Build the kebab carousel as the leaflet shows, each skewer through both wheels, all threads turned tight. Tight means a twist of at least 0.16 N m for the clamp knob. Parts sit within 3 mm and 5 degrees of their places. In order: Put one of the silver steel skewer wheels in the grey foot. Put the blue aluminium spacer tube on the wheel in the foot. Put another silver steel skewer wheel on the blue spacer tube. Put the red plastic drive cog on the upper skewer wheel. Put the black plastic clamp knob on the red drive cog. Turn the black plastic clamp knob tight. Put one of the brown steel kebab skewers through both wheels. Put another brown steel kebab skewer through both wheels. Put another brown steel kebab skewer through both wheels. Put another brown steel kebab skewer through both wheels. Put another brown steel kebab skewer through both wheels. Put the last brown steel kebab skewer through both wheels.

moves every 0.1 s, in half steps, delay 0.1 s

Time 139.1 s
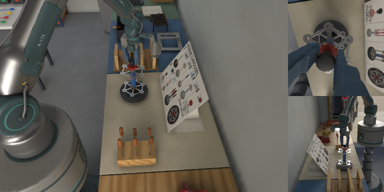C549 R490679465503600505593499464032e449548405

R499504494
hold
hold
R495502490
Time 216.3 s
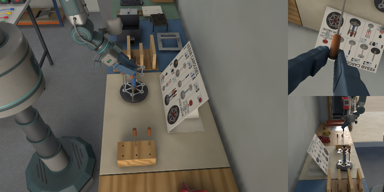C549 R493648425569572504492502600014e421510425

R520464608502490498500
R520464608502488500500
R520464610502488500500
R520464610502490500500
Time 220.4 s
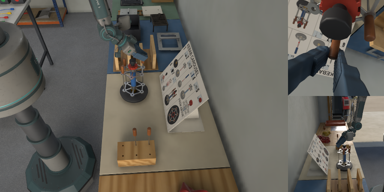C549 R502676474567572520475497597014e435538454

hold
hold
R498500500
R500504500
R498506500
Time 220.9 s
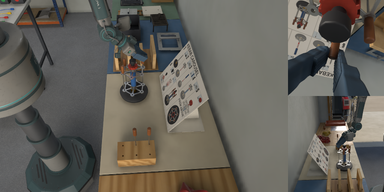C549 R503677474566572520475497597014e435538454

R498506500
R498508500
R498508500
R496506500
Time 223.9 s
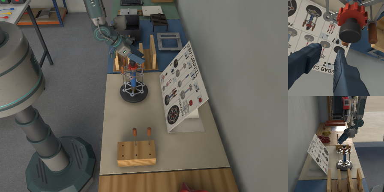C549 R499670461567572519475498597028e435531442

R490508387500504498500
R478516390500504496500
R472518391500504496500
R468516391500506496500
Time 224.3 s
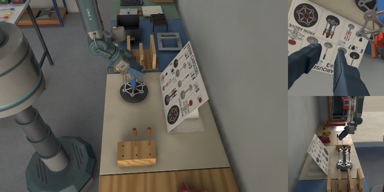C549 R497673437569570518477498597028e437534423

R466514390500506496500
R468512391500506496500
R468510391500506496500
R470506391500508496500
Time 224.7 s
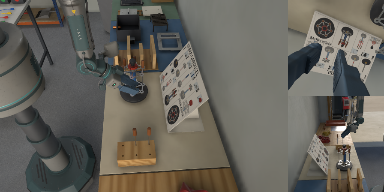C549 R490676414571568516481497598028e436538403

R470502391498508496500
R472498389498508496500
R474496389500508496500
R477494394501508494500
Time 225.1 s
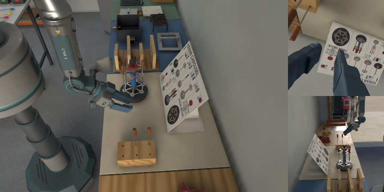C549 R485677391574566512486498599028e429540384

R483492404501508494500
R489494427500508496500
R496496451498506496500
R498498478
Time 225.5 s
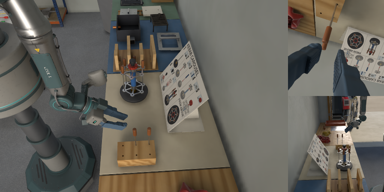C549 R482676373577563509491497600028e423541372

R499498492
R498498500500502500500
hold
hold
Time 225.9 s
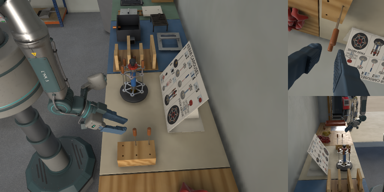C549 R482676371578563508492498600028e423542372

R510506503
R522514506
R535526507
R541530508
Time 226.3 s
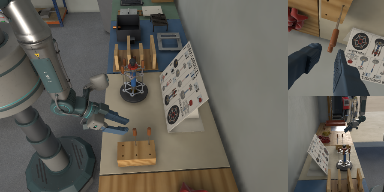C549 R486679371578563508492498600028e426545374

R538530505
R528524503498500498500
R518520502
R514516501
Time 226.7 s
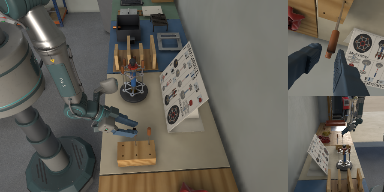C549 R493686372578562507492498600028e430552375

R508508501500500500500
hold
hold
hold
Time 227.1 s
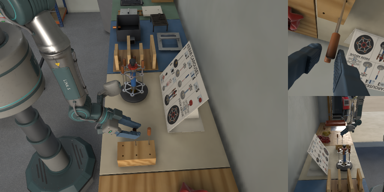C549 R495688372578562508492498600028e430553376

R496498502500500500472
hold
hold
R498496500
hold
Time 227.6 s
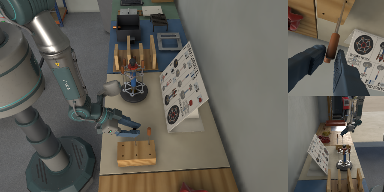C549 R495688372578562508492498600014e430554376

hold
hold
hold
R496478502
R496456502
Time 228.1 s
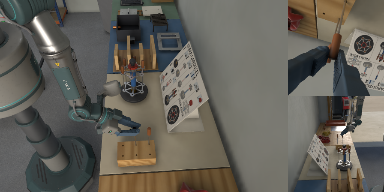C549 R495687372578562508492498600014e430552376

R496434502
R496422504
R495416508500498500500
R497418516500494500500
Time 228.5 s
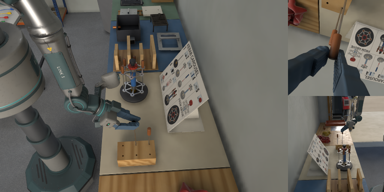C549 R495672373578563508491498600014e426538379

R502430544500488500500
R505444577500484500500
R507458599500482500500
R508464607500482500500
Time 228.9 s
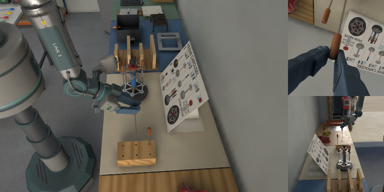C549 R496660386576563515482499598014e425527387

R506468607502482500500
R504468607502482500500
R504468607502482500500
R504466607500482500500
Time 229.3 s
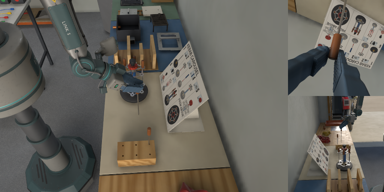C549 R498654408573563525470498595014e426521400

R504466607500484500500
R504464607500484500500
R503462605500484500500
R503460605502484500500
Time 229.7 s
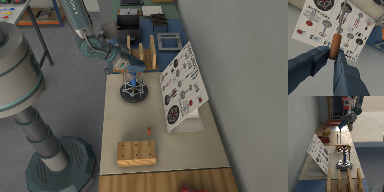C549 R500647430570564532459499591014e425515414

R501460604502484500500
R501462604500484500500
R501468599500484500500
R500476590500484500500
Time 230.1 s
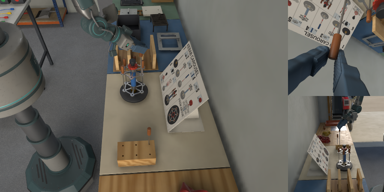C549 R501640451566564540450498586014e422510426

R498494564500486500500
R497508538502488500500
R497510516
hold
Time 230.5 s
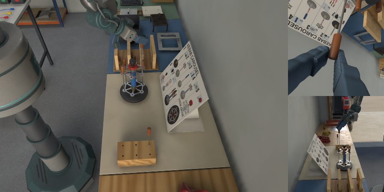C549 R501641461562564545443497582014e423512430

hold
hold
hold
hold
R496502500
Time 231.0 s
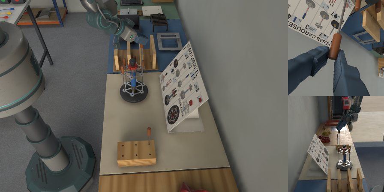C549 R501641461562564545443497582014e423512430

R494506497
R494508497
R496508500
R498508502
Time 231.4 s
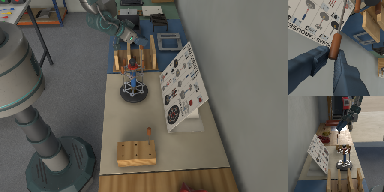C549 R500643460562564545443497582014e424513430

R496508502
R496508502
R496508500
R498508500
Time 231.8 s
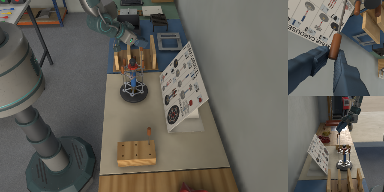C549 R500645461562564545443497582014e426515430

R496508500
hold
hold
hold
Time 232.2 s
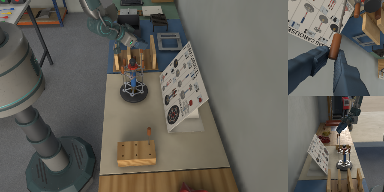C549 R500647460562564545443497582014e426516430

R498512502
R498530502
R498550502
R496562502
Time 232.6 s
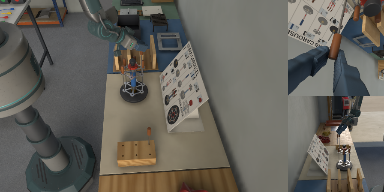C549 R501653461562564545443497582014e430521430

R496568502
R496570500
R496566500502500500500
R494562499
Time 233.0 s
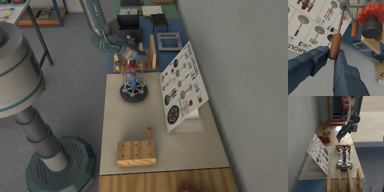C549 R500668461562564546443497582014e437534430

R496548502
R496534502
R496516502
hold
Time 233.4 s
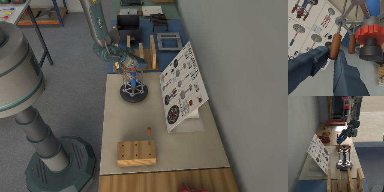C549 R500676461562564546443496582014e441541430

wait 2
R498500502498500500500
R500504502496500500500
R498506502
R498506502
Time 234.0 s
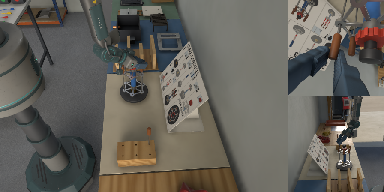C549 R501677461562564545443498582014e441542431

R496506500
R496508500
R496508500
R496506502
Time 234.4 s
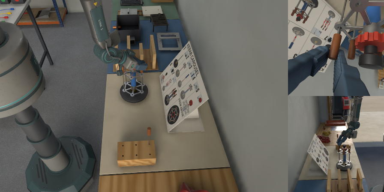C549 R500679461562564545443498582014e442544431

R496506502
R496506502
R496508502
R496508502
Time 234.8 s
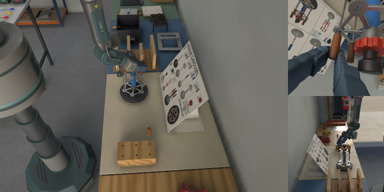C549 R500681461562564545443498582014e442546431

R498508502
R498506500
hold
hold
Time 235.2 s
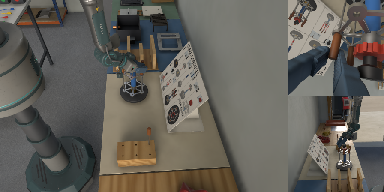C549 R500683461562564545443498582014e443548431

hold
hold
R496500502500500500514
hold
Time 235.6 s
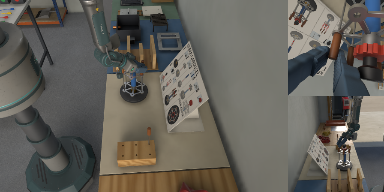C549 R500683461562564545443498582014e443548431

hold
hold
R498496502
hold
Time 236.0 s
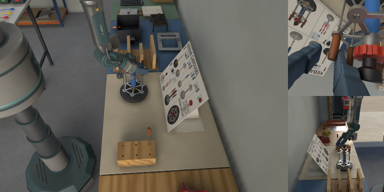C549 R500683461562564545443498582028e443548431

hold
hold
R490488499
R482478496
R473466490
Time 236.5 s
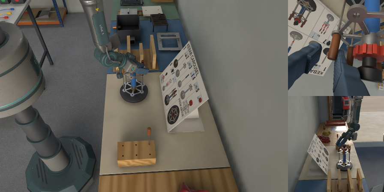C549 R499682461562564545443498582028e442546430

R468460481
R472464473500506500500
R483474464500514500500
R493484443500522500500
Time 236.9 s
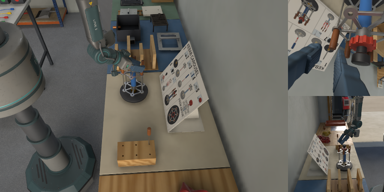C549 R494675456563564543445498584028e440539427

R497488417500528498500
R499490398500530498500
R500492390498532500500
R502494390498532500500
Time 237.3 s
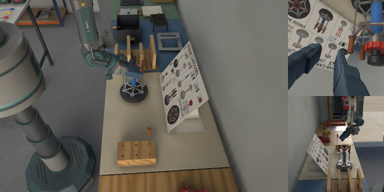C549 R494673438571564530462498593028e438537418

R504494392498530500500
R504496390500530498500
R504496390500530498500
R504498390500530500500
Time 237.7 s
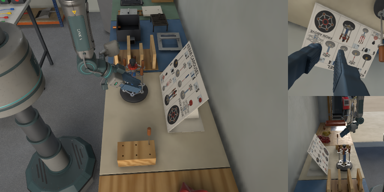C549 R495673415576564514483498599028e437537406

R506496390498532500500
R504498392498532500500
R504502394498532500500
R507504400498532498500
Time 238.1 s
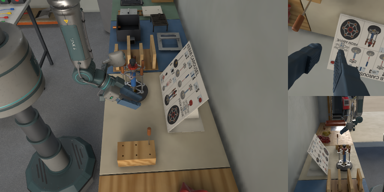C549 R497673392577564497505498600028e434538397

R508506412500530500500
R505506442500524500500
R503506468498516500500
R501504490498508500500
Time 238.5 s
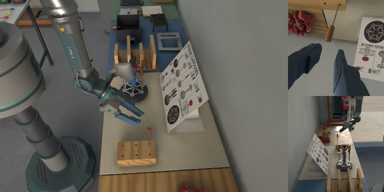C549 R498675376575564483524498597028e434540393

hold
R498496502
hold
R498498502
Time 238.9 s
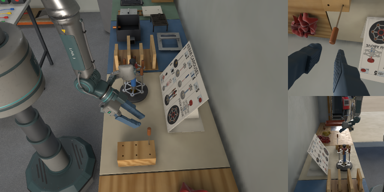C549 R499675375575564481526498596028e434541393

R508506499
R520516496
R533528491
R537536489
